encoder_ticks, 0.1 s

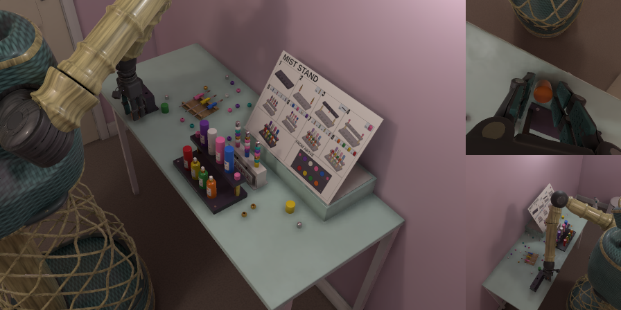R joints 120 -14 47 117 -77 -35 102, 440 199 813, 0 0 -100, -18 98 0, 40. Torso joints 657. Base. Camera 25 -1104 1901, 39 59 -71, 83 -55 0
3416,1891,2586,3383,1169,1653,3206,40,657,0,0,2048

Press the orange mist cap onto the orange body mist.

3418,1890,2586,3384,1169,1654,3208,40,657,0,0,2048
